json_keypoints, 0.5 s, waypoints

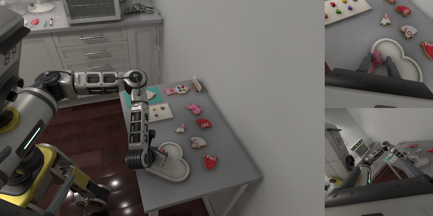R 279 -147 442, 2 98 -18, 92 -9 -39, 110. L 457 188 32, 27 65 -71, 92 -39 0, 41. Base. Camera 521 -296 790, -9 70 -71, 99 16 3
{"right": {"points": [277.4, -264.6, 463.9, 219.8, -140.9, 467.4, 338.8, -152.4, 416.3]}, "left": {"points": [423.9, 110.1, 116.9, 484.9, 176.1, 31.7, 428.8, 200.0, 31.8]}, "base": [0.0, 0.0, 0.000]}

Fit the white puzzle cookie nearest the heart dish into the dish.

{"right": {"points": [277.6, -264.6, 463.7, 220.0, -141.0, 467.2, 338.9, -152.4, 416.0]}, "left": {"points": [443.6, 147.7, 158.6, 532.7, 184.4, 71.6, 453.6, 243.8, 71.9]}}
